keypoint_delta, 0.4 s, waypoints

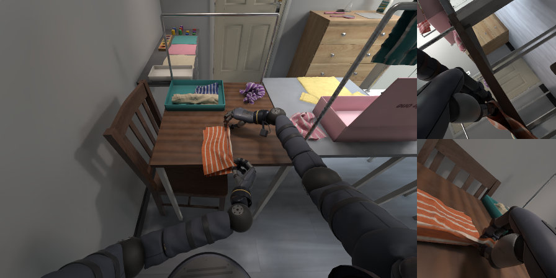R 96 544 573, -49 85 20, -78 -53 33, 0, tips 15 43 122, 21 57 125, 4 58 124, -13 59 121, -28 57 109. L 104 551 349, -40 23 89, -92 -10 -39, 0, tips 14 -44 125, 21 -55 126, 3 -53 126, -13 -51 122, -27 -51 109. Base. Head -4 48. Camera 1347, 0 74 67, 100 0 0

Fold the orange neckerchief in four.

R500496500524514491484489508t500484503i500510501m500509502r500508501l500513500 L500500498486499495515502507t501512499i500494499m501492499r500490500l499489500 B500500500
